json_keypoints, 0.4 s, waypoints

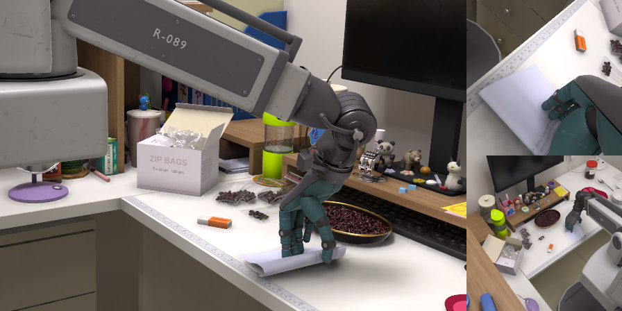R 458 -111 775, -2 -29 -96, -6 96 -28, 70, tips 15 3 122, 21 91 122, 4 84 123, -13 92 120, -28 90 104. Camera -219 -872 1189, 55 80 -25, 83 -56 4
{"arm": {"points": [460.3, -77.1, 889.9, 460.7, -154.2, 787.6, 455.3, -68.4, 762.2], "thumb": [15.3, 2.7, 122.3], "index": [21.0, 90.6, 122.5], "middle": [4.2, 84.1, 122.6], "ring": [-12.5, 92.4, 120.0], "little": [-27.9, 90.5, 103.8]}}

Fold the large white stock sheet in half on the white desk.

{"arm": {"points": [461.2, -82.0, 888.7, 462.0, -167.4, 789.3, 455.4, -66.8, 758.7], "thumb": [15.2, 0.8, 122.0], "index": [21.3, 95.7, 121.1], "middle": [4.2, 105.5, 121.0], "ring": [-12.5, 94.8, 119.6], "little": [-28.1, 94.3, 102.5]}}
